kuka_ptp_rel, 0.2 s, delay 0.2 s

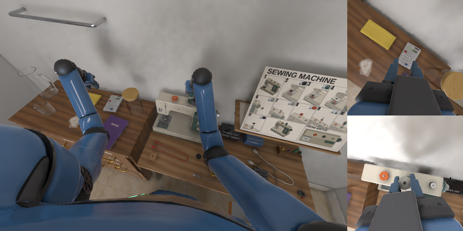R joints -24 37 95 -5 -100 7, 659 27 362, 52 14 -84, 27 -96 0, 29. L joints 40 40 90 9 -100 -14, 588 598 357, 46 19 -87, 37 -93 0, 36. Torso joints 689. Base. Camera 102 15 886, 57 12 -81, 20 -98 0

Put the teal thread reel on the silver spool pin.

R: PTP_REL {A1 0.01, A2 -1.03, A3 -0.70, A4 0.02, A5 1.72, A6 0.15}
R: GRIP(0.3)
